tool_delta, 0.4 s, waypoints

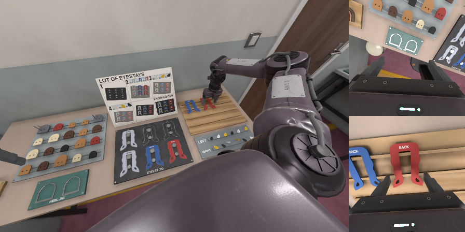R 244 595 569, 0 100 0, 97 0 26, 84. L -512 358 70, 0 100 0, 85 0 52, 110. Base. Head -31 53. Camera 632, 0 80 60, 100 0 0

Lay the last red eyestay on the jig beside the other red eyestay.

R501499517500500500500 L500500500500500500500 B500500500
